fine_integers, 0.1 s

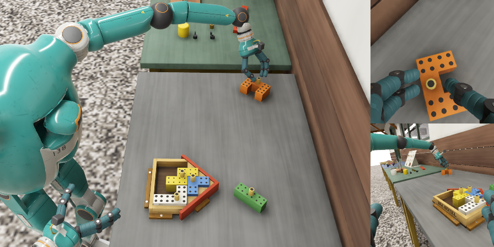R 360 -182 162, 13 99 -7, 99 -13 -6, 126, tips 0 -75 146, 12 74 147, -12 74 147. L 593 609 76, 49 -25 -83, -54 -84 -6, 31, tips 0 25 145, 12 -24 146, -12 -24 146. Base. Camera 810 -619 1033, -28 65 -71, 92 39 0
36018,-18167,16199,-13861,-11415,-12240,12610,0,-7489,14558,1152,7364,14674,-1151,7364,14674,59322,60931,7574,27857,-8457,8595,3146,0,2488,14546,1152,-2373,14639,-1151,-2363,14639,0,0,0

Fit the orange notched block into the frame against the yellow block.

36030,-18148,16178,-13863,-11413,-12237,12610,0,-7487,14560,1151,7360,14675,-1151,7360,14675,59340,60918,6487,27858,-8452,8608,3150,0,2470,14542,1151,-2383,14634,-1152,-2412,14631,7,-4,0
